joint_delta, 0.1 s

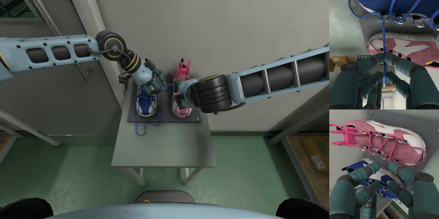R joints 121 36 -122 133 -128 61 95, 475 -63 983, 64 17 -75, -71 -22 -66, 12, tips 19 -14 131, 19 14 131, -19 14 131, -19 -14 131. L joints 104 39 -107 101 -65 48 53, 503 17 983, 8 -57 -82, 100 3 7, 0, tips 19 6 130, 19 -6 130, -19 -8 131, -19 10 131. Torso joints 682. Base. Head 0 55. Camera 141 0 1371, 56 0 -83, 0 -100 0

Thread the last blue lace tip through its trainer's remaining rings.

R483594487500521389442500t500500500i500500500m500500500r500501500 L534480510506521482535500t500495498i500508496m500511495r500489496 B500500500
